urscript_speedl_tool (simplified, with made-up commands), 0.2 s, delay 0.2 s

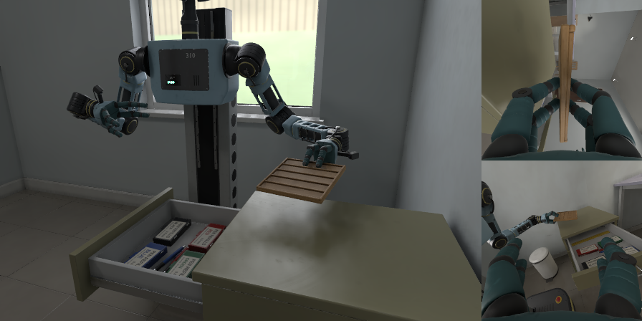R -349 178 1034, 91 16 -39, -42 32 -85, 112, tips 19 -66 131, 19 66 131, -19 66 131, -19 -66 131. L 194 277 843, -54 14 -83, -10 -99 -10, 1, tips 19 9 130, 19 -8 130, -19 -8 130, -19 9 131. Camera 377, 0 29 96, 100 0 0

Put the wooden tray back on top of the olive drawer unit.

right: speedl(in_tool([0.000, 0.000, 0.000, 0.00, 0.00, 0.00]), a=5)
right: rq_move(0)
right: set_thumb([0.000, 0.000, 0.000])
right: set_index([0.000, 0.000, 0.000])
right: set_middle([0.000, 0.000, 0.000])
right: set_ring([0.000, 0.000, 0.000])
left: speedl(in_tool([0.052, -0.131, -0.067, -0.08, 0.33, -0.07]), a=5)
left: rq_move(255)
left: set_thumb([0.000, 0.000, 0.000])
left: set_index([0.000, 0.000, 0.000])
left: set_middle([0.000, 0.000, 0.000])
left: set_ring([0.000, 0.000, 0.000])
